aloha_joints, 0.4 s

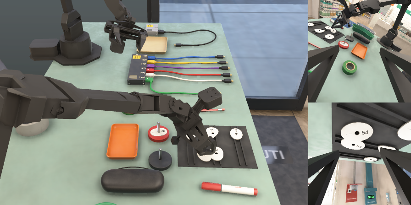R joints 40 28 93 -31 27 44, 522 -141 50, 58 19 -79, -34 94 -3, 66. L joints 23 -5 143 108 61 63, 309 180 176, 16 -97 -18, -90 -22 37, 66. Camera 369 -737 647, 2 79 -61, 100 -3 -1
[0.404, -0.095, 2.489, 1.883, 1.059, 1.107, 1.00, 0.703, 0.486, 1.625, -0.544, 0.470, 0.764, 0.99]

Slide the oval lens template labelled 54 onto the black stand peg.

[0.404, -0.095, 2.489, 1.883, 1.059, 1.106, 1.00, 0.702, 0.499, 1.625, -0.542, 0.464, 0.760, 0.99]
